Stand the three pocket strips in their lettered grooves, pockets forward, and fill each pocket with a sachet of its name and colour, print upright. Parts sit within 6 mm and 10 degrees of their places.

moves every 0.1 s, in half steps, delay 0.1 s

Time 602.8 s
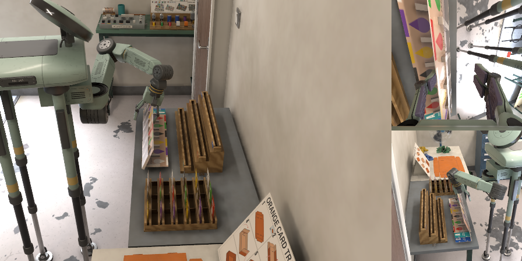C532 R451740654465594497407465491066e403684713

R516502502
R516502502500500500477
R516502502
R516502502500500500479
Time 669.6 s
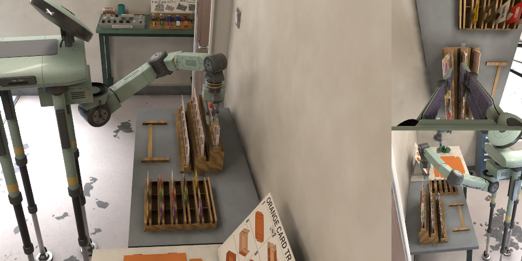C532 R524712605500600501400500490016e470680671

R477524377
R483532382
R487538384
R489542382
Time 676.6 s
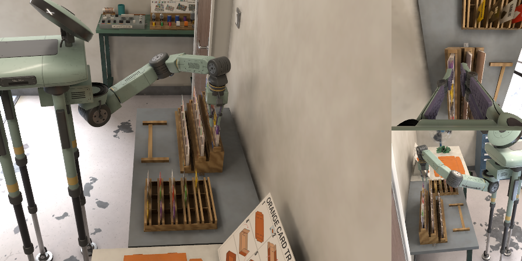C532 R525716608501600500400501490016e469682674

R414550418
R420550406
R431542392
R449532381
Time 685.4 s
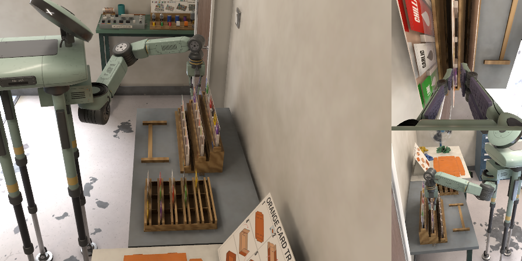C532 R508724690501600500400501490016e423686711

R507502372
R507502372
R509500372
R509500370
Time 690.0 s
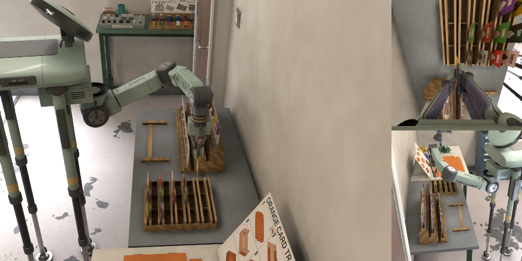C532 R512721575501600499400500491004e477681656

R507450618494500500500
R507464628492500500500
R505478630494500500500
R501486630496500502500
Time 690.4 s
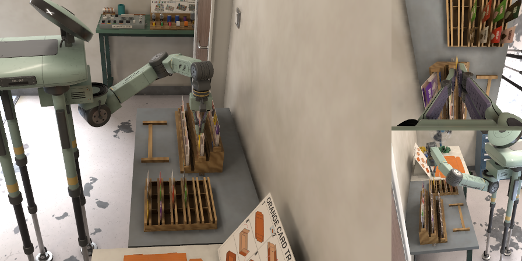C532 R513713601501600493400501491004e467682677

R497494634496500502500
R495500636496500500500
R493502632496500500500
R493502634e426508566
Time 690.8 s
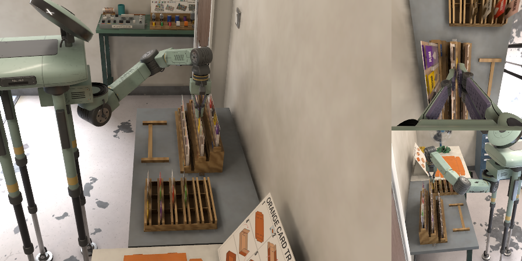C532 R512712629501599489400500491004e454688695

R493502634498500500500e421500558
R493502630496500500500e423496548
R495500630e427496540
R495500630498500500500e441504531
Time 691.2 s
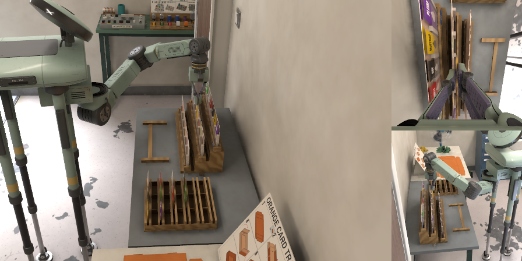C532 R511712657501599486400500491004e437687706

R495504630498500500500e447506525
R495508626498498500500e452494517
R499514614e462498513
R500520594
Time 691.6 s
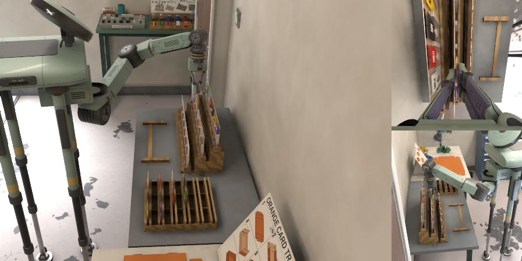C532 R510713684501599484400500490004e427688710

R501526556
R501524524
R500514506
R500508504502500500500
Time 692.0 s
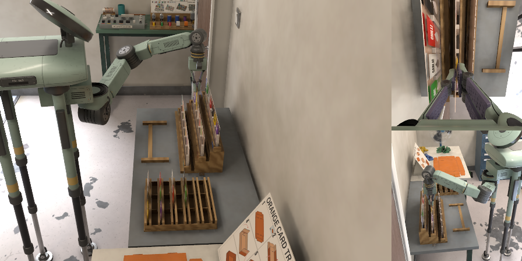C532 R510718692501599485400500490004e426691712

R500514492514500502500
R501526476526500501500
R499542476524500501500
R498552486512500502500
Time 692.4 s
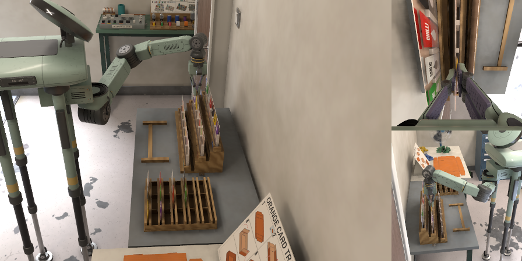C532 R510723688500600499400500490004e426689711

R498538496
hold
hold
hold
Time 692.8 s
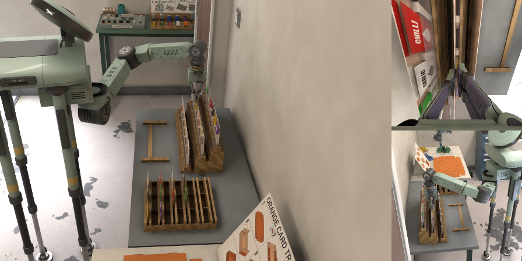C532 R509728688500600500401500490004e426691712

R502500500500500500510
hold
R500500500
hold
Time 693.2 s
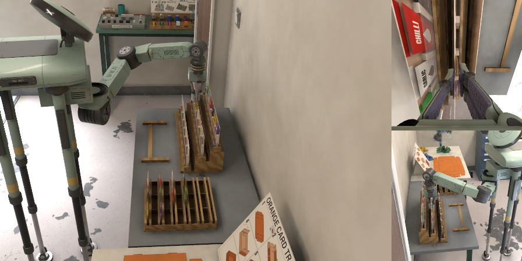C532 R510728688500600500401500490016e426691712

R498498494
R493484466
R486474432
R480486402
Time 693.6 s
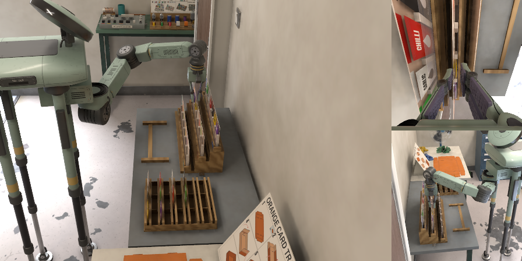C532 R508725678500600500401500490016e426689711

R477506389
R475516383
R473516379
R475516379
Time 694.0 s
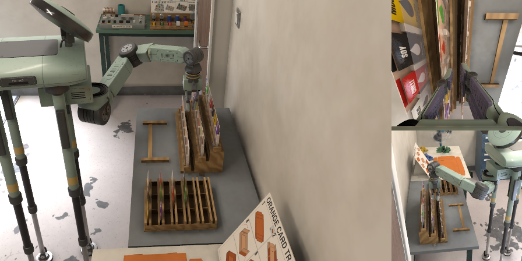C532 R503728656500600500400500490016e431685708

R475516381
R475518379e553490469
R475518381e567508466
R475518379e573506458
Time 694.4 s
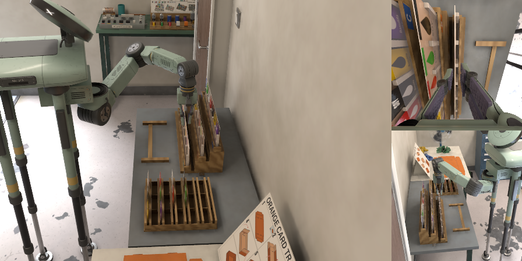C532 R497732627500600501400500490016e443684701

R475516381e571498448
R473516381498502500500e581512440
R471516381e578512434
R461514383e570506428
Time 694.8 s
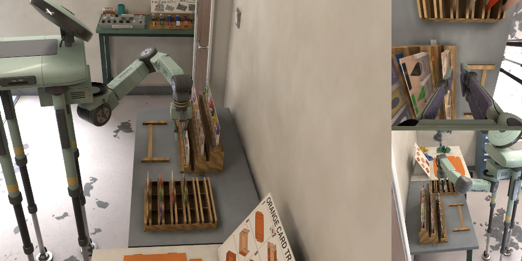C532 R492735604500600500400500491016e460685688

R449510391e566512426
R434506396e556504427
R424502406e548502425
R416500412e546506419
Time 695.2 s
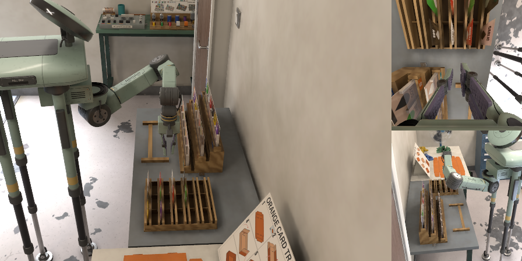C532 R478736582500600500400500491016e472685672

R418504414e538496415
R436520423e534504419
R459532439e534526431
R481526466e525532459
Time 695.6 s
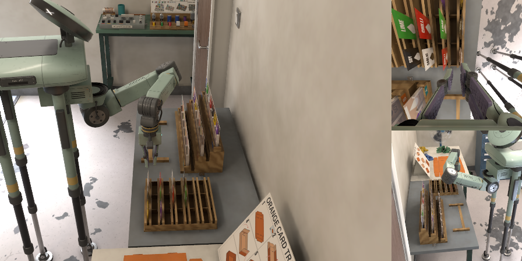C532 R464740566500600500400501491016e480687654

Re510518488
R500500500
hold
hold
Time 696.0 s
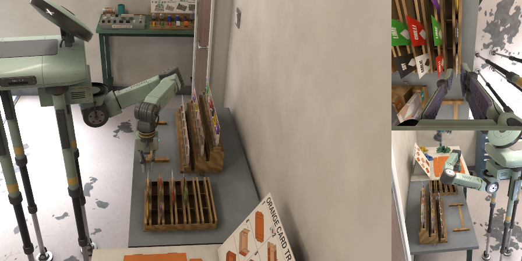C532 R464741564500600500400500491016e481689653

hold
R500534500
R500564500500500500484
R500552500
hold
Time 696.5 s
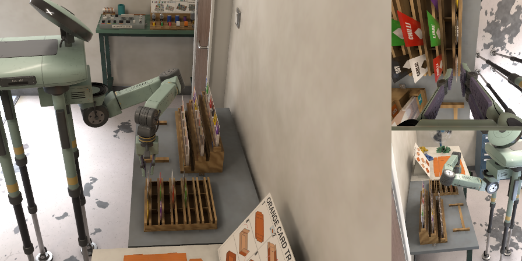C532 R464750564500600500400500491015e483693653

hold
hold
hold
hold
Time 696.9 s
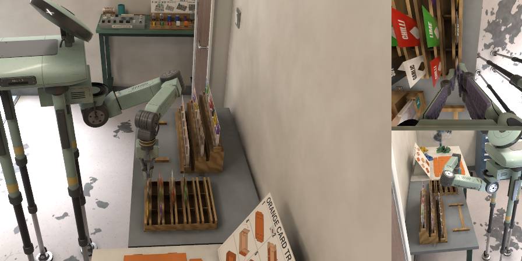C532 R464750564500600500400500491005e483693653

hold
R500492500
R500454500
R502410502
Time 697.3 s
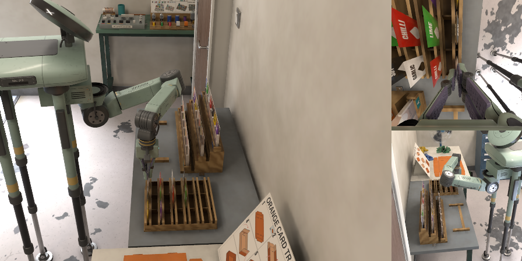C532 R464749564500600500400500491004e482691653

R506382506
R516382512
R545404531500500500500
R573430554498500500500
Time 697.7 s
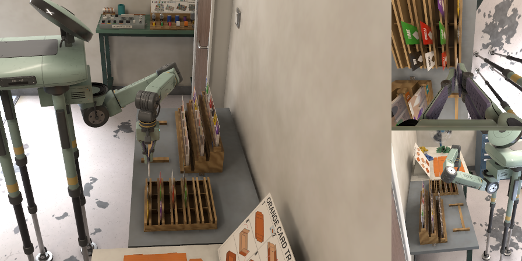C532 R466725566500600499400500491004e478683656

R592460570e489524560
R598478574498500500500
R600484574498498500500e481516556
R600484576498498498500e469494555
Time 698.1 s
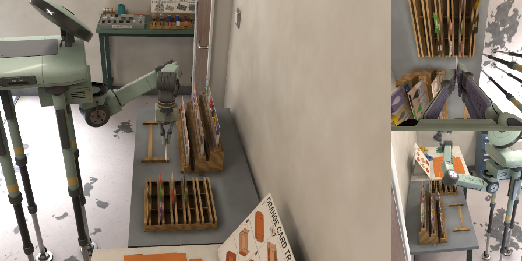C532 R486716581499600496400499491004e475687668

R604484578496500498500e473496545
R602484580496500498500
R586490592496500498500e469498545
R560492605496500496500e455490557
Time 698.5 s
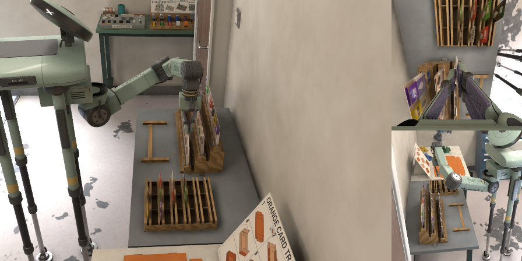C532 R507713598499600493400499490004e469687678

R533494619496500496500e448504571
R509498622496500498500e432498576
R499502626496500500500e426500574
R495500630496500500500e428508568
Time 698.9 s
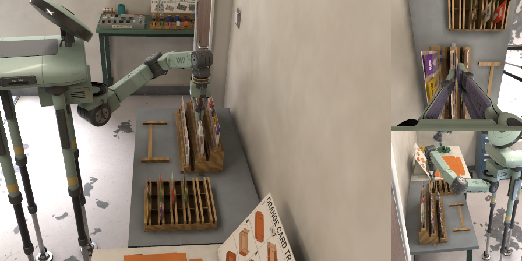C532 R513712623501599490400500491004e455687694

R495500626496500500500e425500558
R495502624496500500500e431502548
R495502624496500500500e433506542
R497506624496500500500e435498534
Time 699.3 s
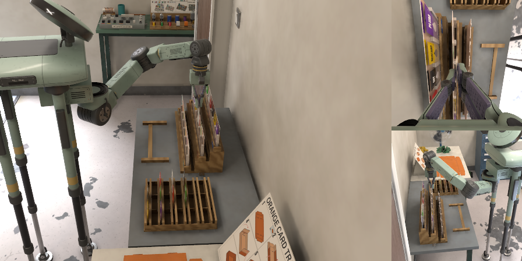C532 R512712650501599486400500491004e440689705

R501514610e451500525
R502522590
R503524552
R500524518
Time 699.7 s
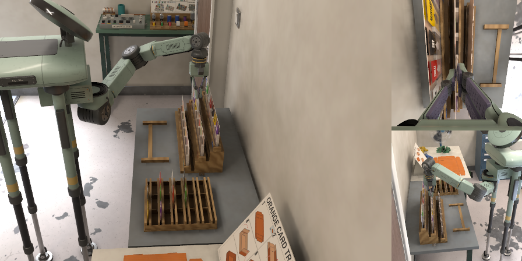C532 R512716672501599484400500491004e432691710

R500516506
R500510506504498500500
R500514492514500502500
R499524476526500501500
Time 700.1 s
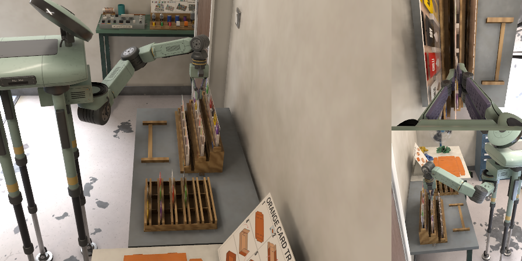C532 R512719674501599486400500490004e432691710

R499542476526500501500
R498550486512500502500
R498536496
R500512500500500500500
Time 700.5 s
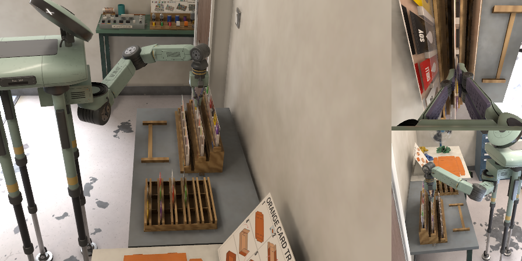C532 R511728670500600500400500491004e434691709

R500500498
hold
R500500500500500500510
hold
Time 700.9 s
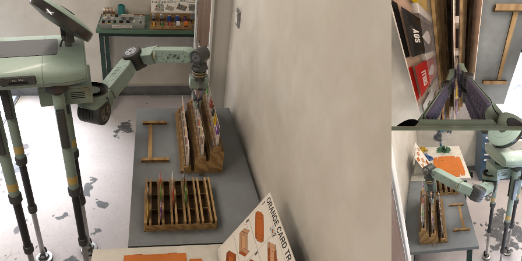C532 R511728669500600500400500491005e434691709

hold
hold
R500498494
R493486464
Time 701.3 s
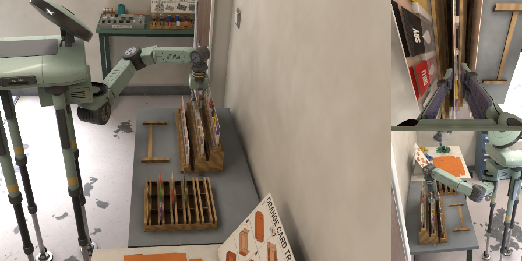C532 R511728669500600500400500490016e434690709

R484478428
R480490400
R477510385
R475520381
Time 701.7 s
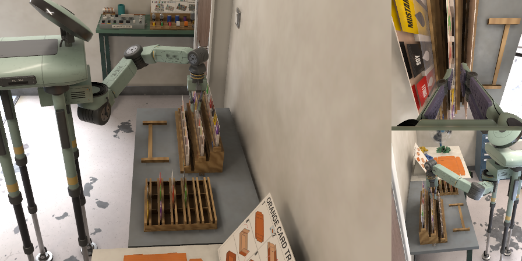C532 R508726653500600501400500491016e439686705

R473522379
R473522375
R475522377
R475522377e569508448
